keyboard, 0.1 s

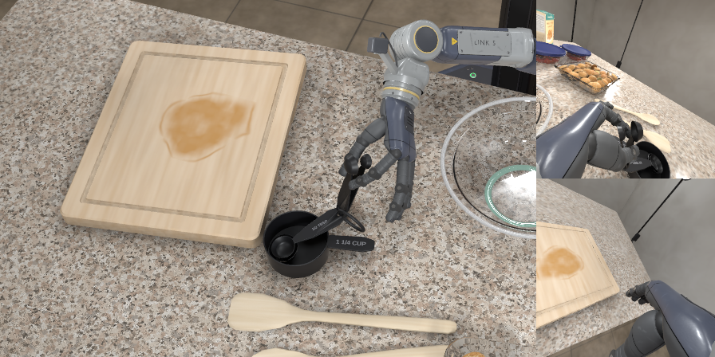R -179 1008 1338, 0 100 0, -93 0 -36, 96, tips 15 -12 123, 21 106 124, 4 106 125, -13 107 122, -28 104 102. L 14 1125 842, -75 53 -39, -45 1 89, 53, tips 20 -33 125, 21 -61 126, 4 -139 114, -16 -134 108, -36 -120 90. Camera 1264, -9 80 60, 99 11 0

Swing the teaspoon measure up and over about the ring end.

L> s1 x15
